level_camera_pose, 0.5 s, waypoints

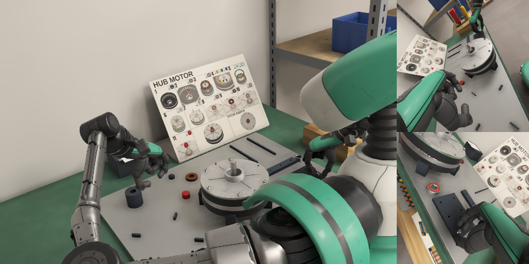R 302 703 1020, -2 100 1, -89 -3 45, 19, tips 15 30 124, 24 64 126, 6 64 125, -10 41 66, -21 39 59. L -159 551 802, 1 100 0, -62 0 -79, 16, tips 17 -25 106, 17 -69 108, 6 -44 74, -10 -40 66, -21 -39 60. Base. Camera 742, -4 46 88, 100 9 0
R576676505498600501411497545019t500500500i500500500m500500500r500500500l500500500 L460638451501600500438500421016t500500500i500500500m500500500r500500500l500500500 B500500500

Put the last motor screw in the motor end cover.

R575676505498600501411497545001t500508500i500489500m500490500
